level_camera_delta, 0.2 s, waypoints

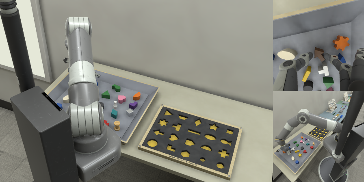R -298 1188 1489, 2 100 2, 61 -3 79, 35, tips 0 -30 176, 30 122 160, 0 28 178, -30 122 160. Base. Camera 2042, 1 64 77, 100 -2 0

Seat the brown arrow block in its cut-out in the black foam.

R501508500500500500492t500505500i500503497m500496500r500503497 B500500500
